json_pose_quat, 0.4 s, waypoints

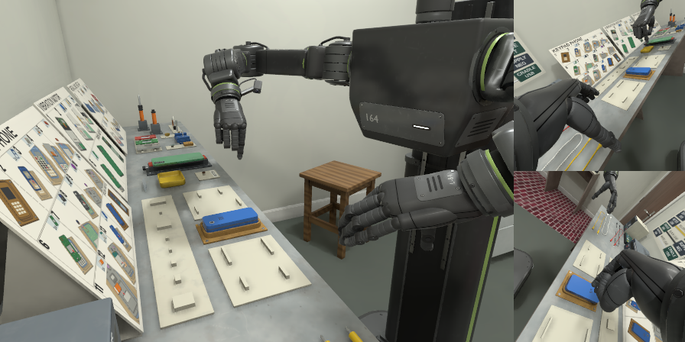R 391 -179 145, 0 1 -100, 34 94 1, 0, tips 17 37 68, 15 40 104, 5 37 63, -9 34 55, -19 32 50. L 388 200 136, -9 -41 -91, -76 62 -21, 81, tips 13 10 103, 18 -89 104, 3 -90 105, -11 -90 102, -24 -88 86. Base. Camera 704 434 353, -47 -81 -34, -86 51 -3
{"right": {"position": [0.391, -0.179, 0.145], "rotation": [0.000, 0.171, 0.985, 0.007], "gripper": 0.000, "thumb": [0.017, 0.037, 0.068], "index": [0.015, 0.040, 0.104], "middle": [0.005, 0.037, 0.063], "ring": [-0.009, 0.034, 0.055], "little": [-0.019, 0.032, 0.050]}, "left": {"position": [0.388, 0.200, 0.136], "rotation": [0.129, 0.400, -0.890, 0.174], "gripper": 0.081, "thumb": [0.013, 0.010, 0.103], "index": [0.018, -0.089, 0.104], "middle": [0.003, -0.090, 0.105], "ring": [-0.011, -0.090, 0.102], "little": [-0.024, -0.088, 0.086]}, "base": [0.000, 0.000, 0.000]}

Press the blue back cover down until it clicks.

{"right": {"position": [0.390, -0.180, 0.148], "rotation": [-0.001, 0.173, 0.985, 0.001], "thumb": [0.017, 0.037, 0.071], "index": [0.014, 0.044, 0.105], "middle": [0.005, 0.037, 0.064]}}
